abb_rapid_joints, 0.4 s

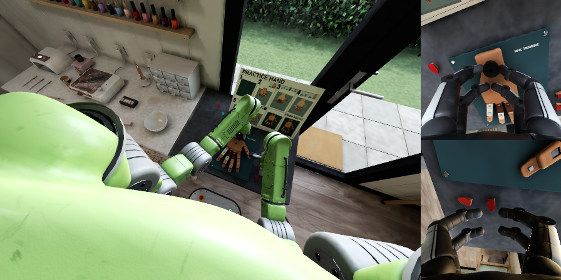R joints -13 -25 44 90 110 151 122, 372 -162 32, -7 -15 -99, 99 11 -8, 25, tips 18 -21 130, 18 20 130, -18 20 131, -18 -20 130. L joints -22 0 49 53 134 129 -132, 504 23 50, 0 0 -100, -31 -95 0, 23, tips 18 19 147, 18 -19 147, -18 -8 143, -18 8 143. Torso joints 694. Base. Camera 90 23 760, 41 17 -90, 38 -93 0
T_ROB_R: MoveAbsJ [-13.4,-25.3,43.7,89.9,109.5,150.6,121.5], vmax, fine, tool0;
T_ROB_R: g_MoveTo 24.9;
T_ROB_R: Set_thumb [18.5,-20.8,130.5];
T_ROB_R: Set_index [18.4,20.1,130.3];
T_ROB_R: Set_middle [-18.4,20.3,130.7];
T_ROB_R: Set_ring [-18.4,-20.2,130.1];
T_ROB_L: MoveAbsJ [-22.4,0.3,49.2,53.4,133.5,129.2,-132.2], vmax, fine, tool0;
T_ROB_L: g_MoveTo 22.7;
T_ROB_L: Set_thumb [18.3,19.2,147.0];
T_ROB_L: Set_index [18.4,-19.5,146.8];
T_ROB_L: Set_middle [-18.4,-8.2,143.3];
T_ROB_L: Set_ring [-18.4,8.2,143.3];
Set_torso [693.7];
Set_base [0.0,0.0,0.0];

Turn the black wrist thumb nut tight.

T_ROB_R: g_MoveTo 24.5;
T_ROB_R: Set_index [18.4,20.2,130.2];
T_ROB_R: Set_middle [-18.4,20.5,130.1];
T_ROB_R: Set_ring [-18.4,-20.4,130.2];
T_ROB_L: MoveAbsJ [-21.0,-0.9,54.0,47.8,135.4,126.1,-169.5], vmax, fine, tool0;
T_ROB_L: g_MoveTo 26.4;
T_ROB_L: Set_thumb [18.3,20.4,147.0];
T_ROB_L: Set_index [18.4,-22.1,147.2];
T_ROB_L: Set_middle [-18.4,-8.4,142.4];
T_ROB_L: Set_ring [-18.4,8.3,142.3];
Set_base [-0.2,0.0,0.0];
